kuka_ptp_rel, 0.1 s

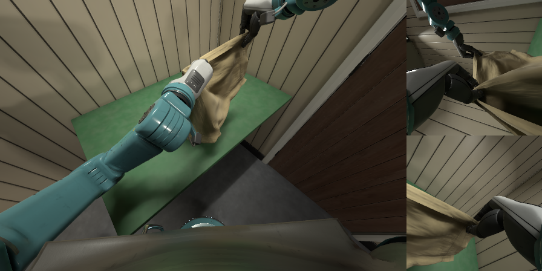R joints 151 29 -146 98 81 -19 60, 625 -164 378, 35 9 -93, 87 33 35, 0, tips 16 37 125, 16 52 126, 6 45 62. L joints 50 9 -56 131 -21 -83 4, 501 -1 336, 87 16 -47, -44 68 -58, 1, tips 18 -36 124, 20 -54 126, 4 -50 126. Torso joints 306. Base. Head -4 54. Camera 141 -5 551, 58 -4 -81, -7 -100 0

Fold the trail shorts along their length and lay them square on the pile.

R: PTP_REL {A1 0.06, A2 0.00, A3 0.28, A4 -0.10, A5 0.25, A6 -0.55, A7 -0.57}
R: GRIP(0.1)
L: PTP_REL {A1 0.04, A2 -0.85, A3 -0.43, A4 -0.71, A5 -1.26, A6 -0.97, A7 0.13}
L: GRIP(0.0)
